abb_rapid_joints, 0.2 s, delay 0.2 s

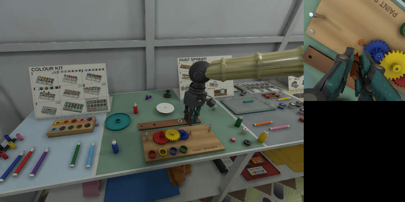R joints 152 55 33 126 -65 -73 35, 569 -302 896, 1 0 -100, -26 97 0, 13. Torso joints 435. Base. Camera 137 -20 1305, 82 -18 -54, -21 -98 0
MoveAbsJ [152.4,55.2,33.5,125.7,-64.6,-73.1,35.2], vmax, fine, tool0;
g_MoveTo 13.2;
Set_torso [435.5];
Set_base [0.0,0.0,0.0];

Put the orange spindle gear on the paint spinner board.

MoveAbsJ [154.2,57.3,32.2,129.2,-65.6,-73.4,35.4], vmax, fine, tool0;
g_MoveTo 0.0;
Set_base [0.1,0.0,0.0];
